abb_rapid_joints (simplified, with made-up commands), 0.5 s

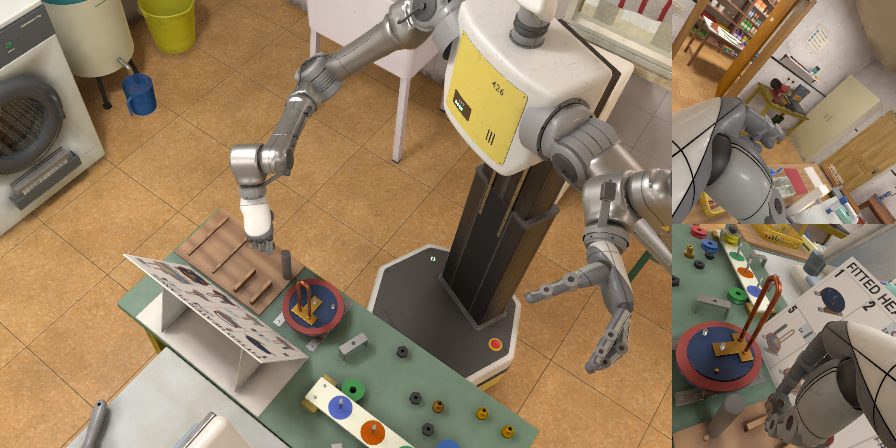R joints 29 33 -37 102 61 -68 -18, 588 -115 976, -8 3 -100, 41 91 0, 11, tips 15 31 134, 17 67 135, 7 49 68, -11 47 60. L joints -13 78 70 144 -133 106 -44, 398 520 1517, 97 9 -22, 10 -99 5, 104, tips 9 10 133, 25 -112 135, 6 -113 135, -11 -113 131. Torso joints 931. Base. Camera 890 696 2363, -29 -47 -83, -87 48 3
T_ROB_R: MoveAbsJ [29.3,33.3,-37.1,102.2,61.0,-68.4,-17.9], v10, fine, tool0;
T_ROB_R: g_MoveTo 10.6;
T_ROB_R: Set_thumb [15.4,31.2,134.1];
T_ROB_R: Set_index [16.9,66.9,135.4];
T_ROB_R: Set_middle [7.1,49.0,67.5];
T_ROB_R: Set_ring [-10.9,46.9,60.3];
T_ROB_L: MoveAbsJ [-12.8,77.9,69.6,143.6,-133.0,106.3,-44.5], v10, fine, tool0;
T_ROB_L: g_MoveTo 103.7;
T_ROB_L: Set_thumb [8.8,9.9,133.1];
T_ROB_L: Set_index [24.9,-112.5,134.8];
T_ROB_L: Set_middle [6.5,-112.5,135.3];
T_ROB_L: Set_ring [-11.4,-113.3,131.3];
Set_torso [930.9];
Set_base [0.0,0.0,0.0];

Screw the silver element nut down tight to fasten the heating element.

T_ROB_R: MoveAbsJ [19.6,21.3,-38.8,109.1,23.4,-71.2,19.4], v150, fine, tool0;
T_ROB_R: g_MoveTo 0.0;
T_ROB_R: Set_thumb [17.1,48.2,129.3];
T_ROB_R: Set_index [19.5,50.0,129.6];
T_ROB_R: Set_middle [7.0,48.8,68.1];
T_ROB_R: Set_ring [-10.9,46.3,60.2];
T_ROB_L: MoveAbsJ [-12.8,77.9,69.6,143.6,-133.0,106.3,-44.4], v10, fine, tool0;
Set_base [0.0,0.1,0.0];
